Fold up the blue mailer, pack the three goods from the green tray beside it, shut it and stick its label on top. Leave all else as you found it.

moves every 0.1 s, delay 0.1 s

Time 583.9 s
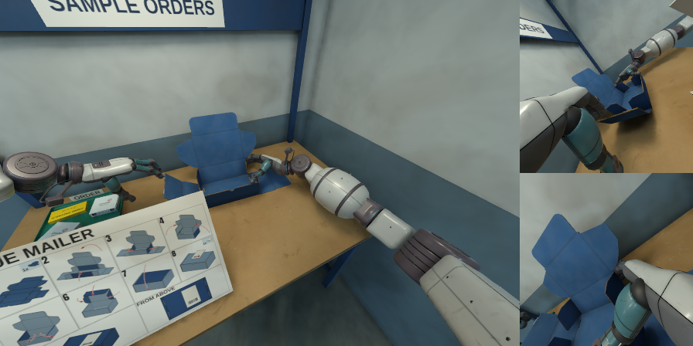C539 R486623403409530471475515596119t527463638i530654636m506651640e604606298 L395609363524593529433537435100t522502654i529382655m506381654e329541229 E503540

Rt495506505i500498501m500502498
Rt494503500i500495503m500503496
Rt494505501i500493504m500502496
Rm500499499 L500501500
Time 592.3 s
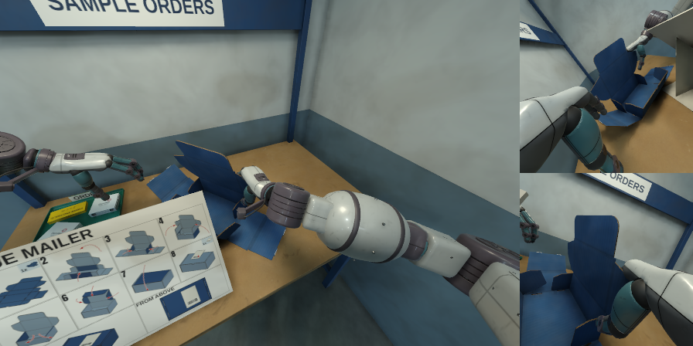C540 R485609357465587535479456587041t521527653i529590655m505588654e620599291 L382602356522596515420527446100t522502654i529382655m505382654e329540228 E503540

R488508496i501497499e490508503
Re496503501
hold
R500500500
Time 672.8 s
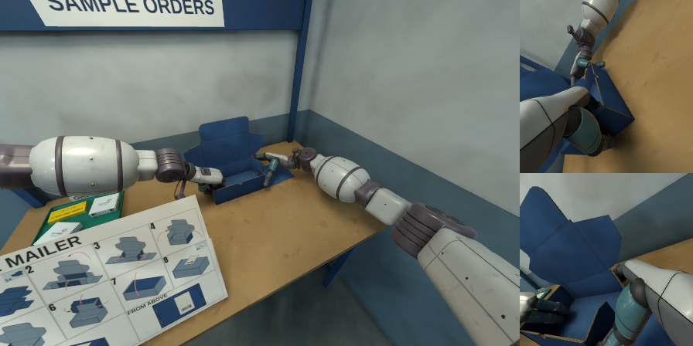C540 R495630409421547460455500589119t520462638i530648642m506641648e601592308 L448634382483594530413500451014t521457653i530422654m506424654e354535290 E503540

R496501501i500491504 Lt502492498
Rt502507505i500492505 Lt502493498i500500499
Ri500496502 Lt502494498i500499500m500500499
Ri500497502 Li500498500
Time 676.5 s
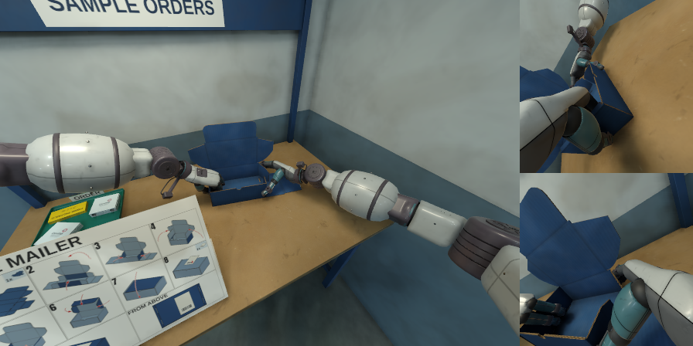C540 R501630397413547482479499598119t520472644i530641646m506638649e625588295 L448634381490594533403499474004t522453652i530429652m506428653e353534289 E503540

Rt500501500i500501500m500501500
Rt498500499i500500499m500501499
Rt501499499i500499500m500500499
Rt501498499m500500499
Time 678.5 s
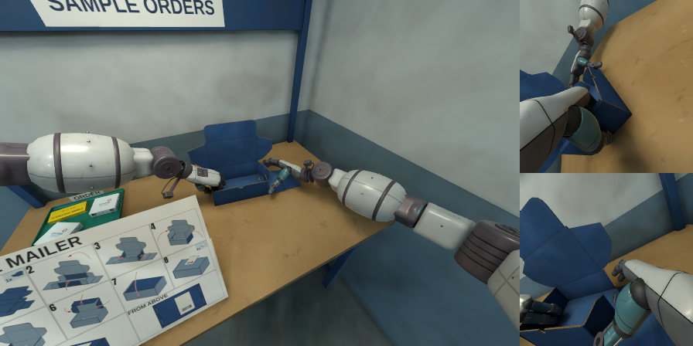C540 R511629399414547482479500598119t520474642i530650636m506648639e629588291 L449634381491594533403500474003t522450652i530427653m506427654e353534289 E503540

R534492500t501488493i500504501m500506498 Lt502473488i500514495
R527482488t501489493i500504500
R520474477500499499500i500502500e528479482
R513471475503496496500t500498497e525473487
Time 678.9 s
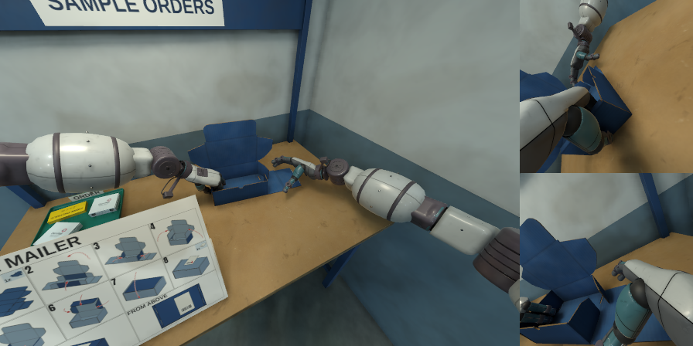C540 R523624396414547482479500598119t522463637i530654636m506654638e637584284 L449634381491594533403500474003t522450652i530427653m506427654e353534289 E503540

R508474480506493492500
R502482489509490489500
R499489497510488488500
R498492501510488487500
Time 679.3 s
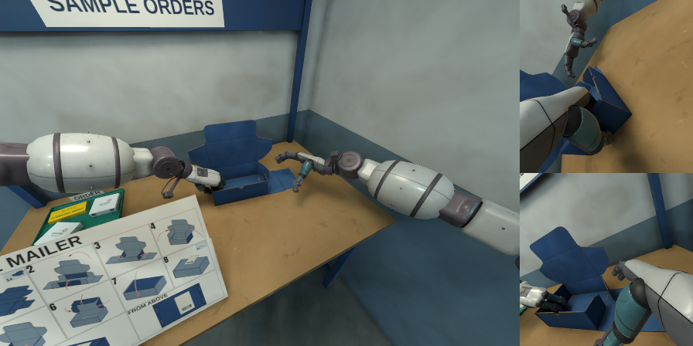C539 R527615390422559479469493595119t521462635i530654636m506654638e642576284 L449634381491594533403500474003t522450652i530427653m506427654e353534289 E503540

R497491502510488487500
R497490501511488486500
R497491500511488486500
R498492499511489487500
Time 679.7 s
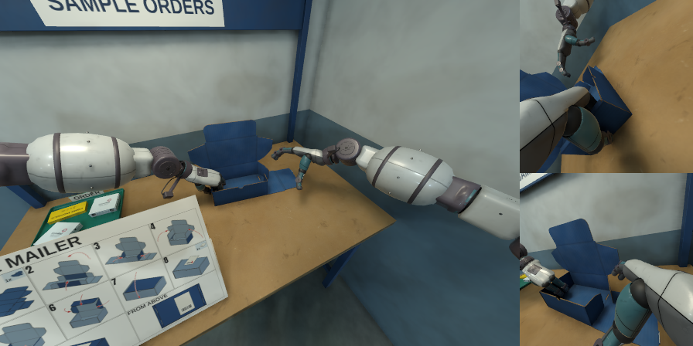C540 R526613390439575477452487587119t521462635i530654636m506654638e639570289 L449634381491594533403500474003t522450652i530427653m506427654e353534289 E503540

R498493499510489487500e496482511
R498492499510488486500
R497491500511488486500
R496492499511489487500
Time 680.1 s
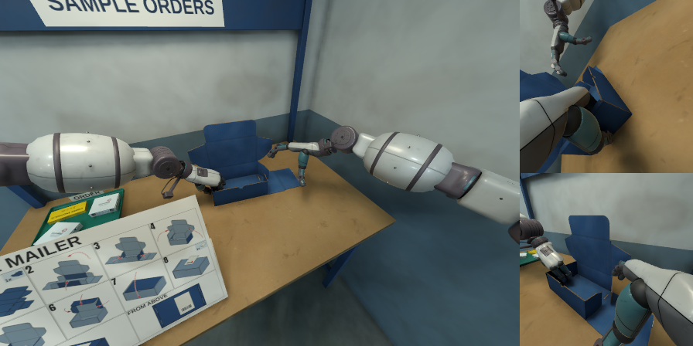C540 R526610389457588481436485575119t521462635i530654636m506654638e637563294 L448634381491594533403500474003t522450652i530427653m506427654e353534289 E503540

R497492499510489487500
R498492499510489487500
R498494499509490488500
R498496499506494493500
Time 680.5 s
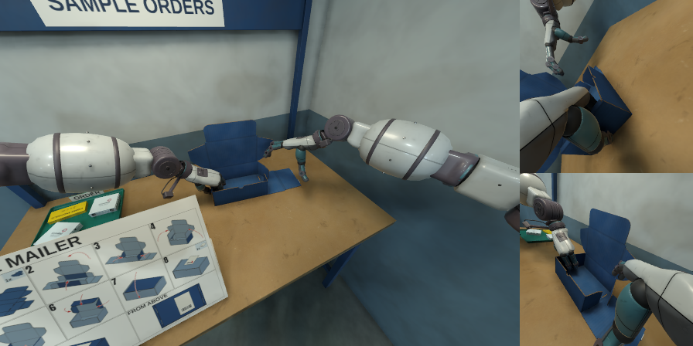C540 R526607390477597490422488562119t521462635i530654636m506654638e635558297 L449634381491594533403500474003t522450652i530427653m506427654e353534289 E503540

hold
hold
hold
Rt500503503i498496504m500487504
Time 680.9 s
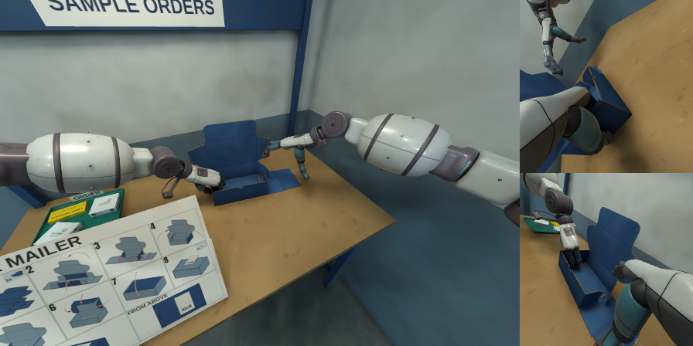C540 R526607390481598493420489559119t521462635i530654636m506654638e635557298 L448634381491594533403500474003t522450652i530427653m506427654e353534289 E503540

Rt503509509i495488511m500445502
Rt498517513i493483513m501413478
Rt498520513i494482511m503420455
Rt500515508i496485507m505456459
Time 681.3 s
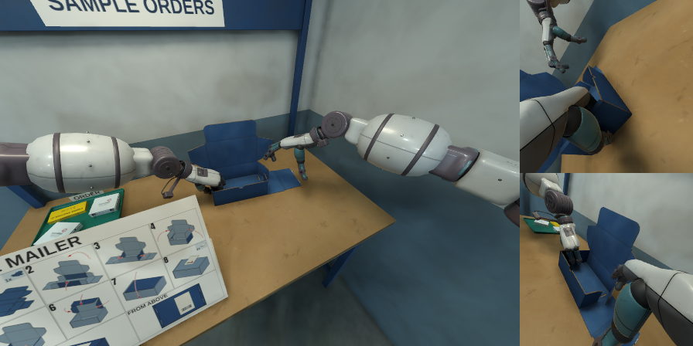C540 R526607390481598493420489559117t521474646i524641648m503582630e635557298 L449634381491594533403500474003t522450652i530427653m506427654e353534289 E503540

Rt504508504
Rt501503501m500497492
Rm500498494
R499500501501498499500t498508502i500497501 Lt501473488i499515494
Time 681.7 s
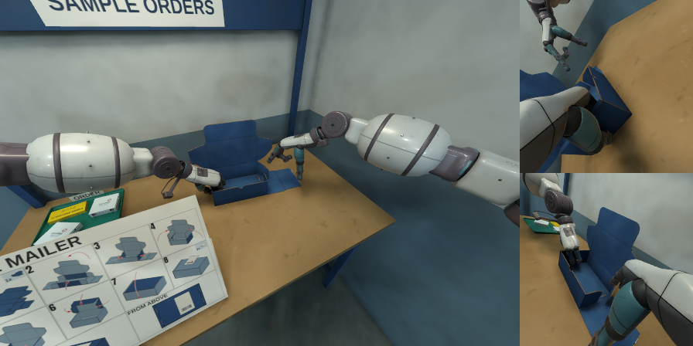C540 R526607390481598493420489559086t523486652i521630653m508555596e635557298 L449634381491594533403500474003t522450652i530427653m506427654e353534289 E503540

R496501503503495499500t499511502i500495502
R494502505506492498500t500513501i500492502
R493503506507491498500t500512500i500490501e493501506
R492502507508490498500t500509500i500490500
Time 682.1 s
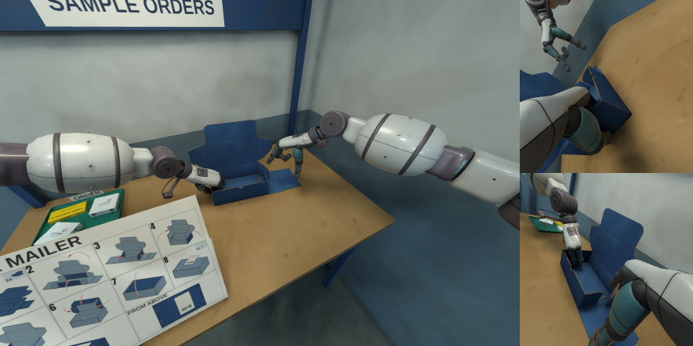C540 R525607391483599497415487552068t521498654i522621655m508554593e633558300 L449634381491594533403500474003t522450652i529427653m506427654e353534289 E503540

R492502506508490498500t500509500i500493499
R493503506508491498500t500509499i500493499
R493502506508491498500t501510495i500492500
R493502506507490498500t501511487i500490496
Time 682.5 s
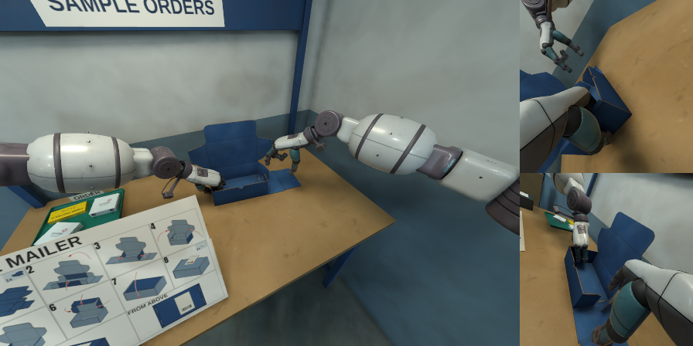C540 R522608394486599506409485538052t522510653i522610655m508554593e630560302 L449634381491594533403500474003t522450652i529427653m506427654e354534289 E503540

R493503506507490498500t502511483i501490491
R493503507508491498500i502490485
R492503506508491498500t501504491i502491484
R492502506508490498500t501506496i500498502
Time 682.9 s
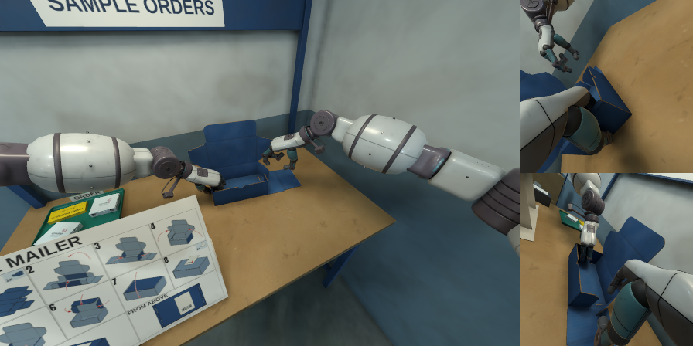C540 R519609397487598515404484523032t524523636i523596643m508554593e626562304 L449634381491594533403500474003t522450652i529427653m506427654e353534289 E503540

R493503506508490498500t500502498i498505507e493502505
R494503507508491498500i501498496e493501505
R493503506507491498500t500501502i502494495m500500499e493502505
R492503507508490499500t501509500i503485493m500500496
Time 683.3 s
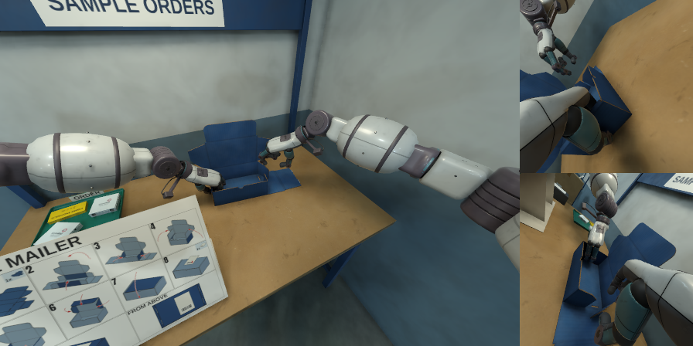C540 R516610400488596524401485508027t524526633i524593641m508554593e623563306 L449634381491594533403500474003t522450652i529427653m506427654e353534289 E503540

R489505510510489501500t502517496i503482495
R485505513512488503500t501515494m500500496
R483507514513487503500t499493500i499508498m500500503 Lt501474488m500509496
R484510515513488503500t499485502i498515500
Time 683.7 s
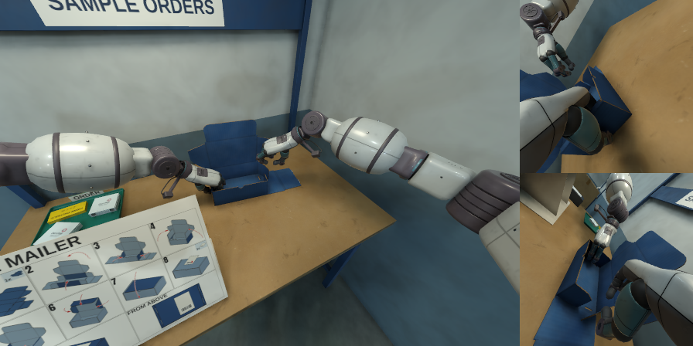C540 R510612405481592535402484489003t525541630i527575634m508554588e617569308 L449634381491594533403500474003t522450652i529427653m506427654e353534289 E503540

R486517515511490503500t499486503
R489525514508493502500e483519504
R492530512504496501500e484516503
R492528507e487513502
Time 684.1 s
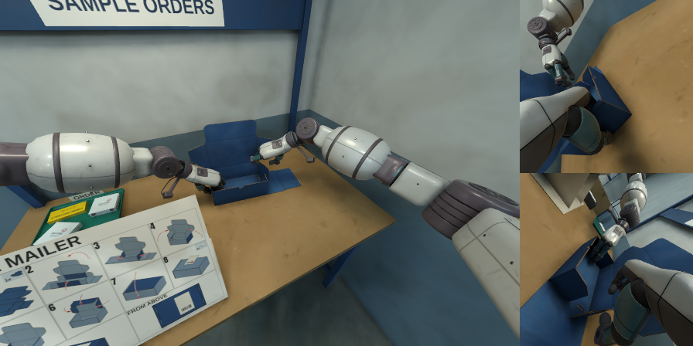C540 R505619411473586544405483474026t524526633i525591635m508554592e610577310 L449634381491594533403500474003t521450652i529427653m506427654e353533289 E503540

R487518495e494508500
R481507485
R477499482
R475499484
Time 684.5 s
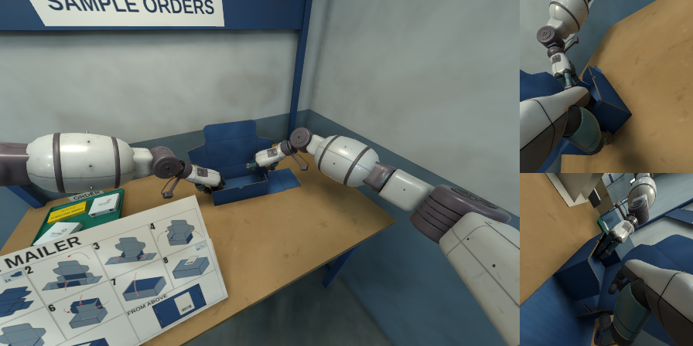C540 R499626409472586544405483474027t524525633i525591635m508554592e609579310 L448634381491594533403500474003t521451652i529427653m506427653e353534289 E503540

R473499490
R472500496e486498508
R471500502e481497511
R475500506
